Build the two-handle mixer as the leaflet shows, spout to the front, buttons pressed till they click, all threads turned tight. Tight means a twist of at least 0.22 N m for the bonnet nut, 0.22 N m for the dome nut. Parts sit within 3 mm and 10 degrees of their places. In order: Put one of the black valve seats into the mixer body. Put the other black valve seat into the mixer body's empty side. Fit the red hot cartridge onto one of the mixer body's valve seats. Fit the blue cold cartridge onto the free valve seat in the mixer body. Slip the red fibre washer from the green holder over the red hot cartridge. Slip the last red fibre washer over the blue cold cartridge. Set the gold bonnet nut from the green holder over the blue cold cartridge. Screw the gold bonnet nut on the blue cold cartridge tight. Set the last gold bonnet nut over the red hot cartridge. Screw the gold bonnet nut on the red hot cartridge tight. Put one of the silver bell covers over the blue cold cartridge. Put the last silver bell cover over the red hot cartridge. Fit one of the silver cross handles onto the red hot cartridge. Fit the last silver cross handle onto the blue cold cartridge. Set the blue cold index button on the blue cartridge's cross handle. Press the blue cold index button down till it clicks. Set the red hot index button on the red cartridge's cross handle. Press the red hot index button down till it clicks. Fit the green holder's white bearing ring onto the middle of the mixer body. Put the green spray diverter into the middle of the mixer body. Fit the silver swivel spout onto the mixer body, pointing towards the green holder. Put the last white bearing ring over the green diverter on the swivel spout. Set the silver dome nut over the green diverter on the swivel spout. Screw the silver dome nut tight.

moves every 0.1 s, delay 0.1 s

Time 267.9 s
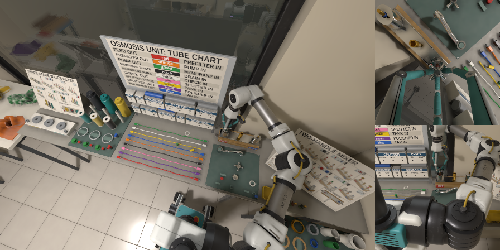C560 R562714369500600500400500500015t500483699i516509700m494503699e603651290

R499504499
R498505499
R498506499
R498506500
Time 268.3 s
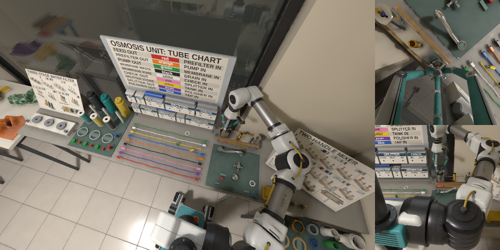C560 R562716369500600499400500500015t500483699i516508700m494503699e603652290

R498505500
hold
hold
R498500499
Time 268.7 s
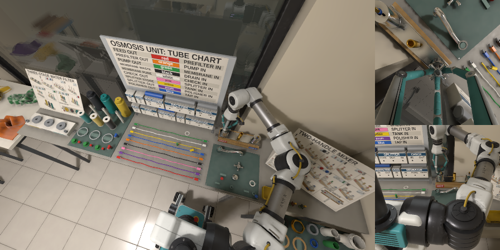C560 R562718369500600500400500500015t500483699i516508700m494503699e603653290

Rm507497498
hold
hold
Rt500504499i495496498m503499499
